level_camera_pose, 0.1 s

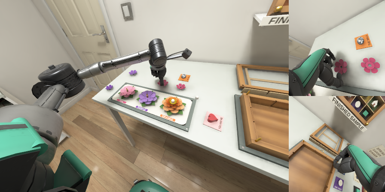R 468 195 141, 0 100 -1, 51 0 86, 0, tips 14 41 123, 18 52 126, 6 44 68, -10 41 61, -21 40 55. L 50 318 438, 1 100 0, -6 0 -100, 31, tips 15 -15 108, 16 -79 109, 6 -44 74, -10 -40 66, -21 -39 60. Base. Head 31 30. Camera 1164, -10 69 72, 99 15 0
R617549285500600499551500586000t500500500i500500500m500500500r500500500l500500500 L512580359501600500494500400031t500500500i500500500m500500500r500500500l500500500 B500500500 E500500

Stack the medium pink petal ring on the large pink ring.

Rt501504499i501497499r500500501 L513583359l499499499
